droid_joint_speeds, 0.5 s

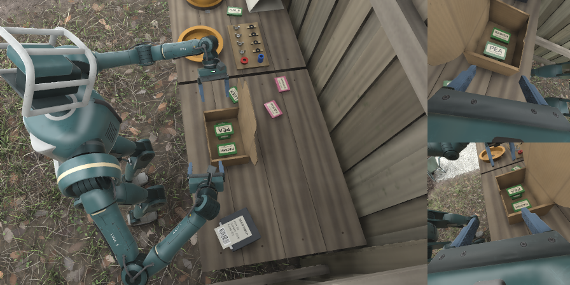R joints 13 64 2 115 -67 76 -47, 405 -248 171, 22 79 -57, 96 -26 1, 95. L joints 59 18 -37 73 -96 95 -52, 542 45 122, -10 -67 -74, -100 7 7, 95. Torso joints 365. Base. Camera 319 -582 1171, 13 38 -92, 95 -32 0

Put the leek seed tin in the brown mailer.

[0.00, 0.00, 0.00, 0.00, 0.00, 0.00, 0.00, 0.14, 0.04, 0.00, 0.20, -0.71, -0.05, -0.35, -0.43, 0.14, -0.002, 0.000, 0.000, 0.000]
